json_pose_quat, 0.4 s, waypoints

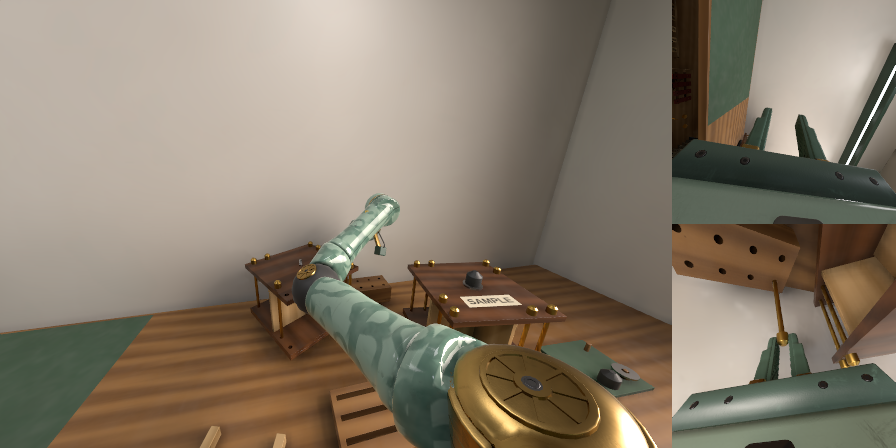R 501 -686 934, 59 -19 -79, 30 95 0, 15. L 531 475 1007, 77 -63 0, 0 1 100, 34. Base. Head -60 18. Camera 194 -81 1244, 48 -83 -30, -87 -50 0
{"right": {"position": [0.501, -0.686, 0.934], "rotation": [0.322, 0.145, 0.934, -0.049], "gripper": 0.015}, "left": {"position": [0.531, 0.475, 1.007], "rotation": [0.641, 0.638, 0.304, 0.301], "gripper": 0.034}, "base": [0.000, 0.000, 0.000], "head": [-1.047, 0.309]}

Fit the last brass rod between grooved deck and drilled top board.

{"right": {"position": [0.501, -0.686, 0.945], "rotation": [0.322, 0.145, 0.934, -0.050], "gripper": 0.000}, "left": {"position": [0.532, 0.475, 1.007]}, "head": [-1.045, 0.309]}
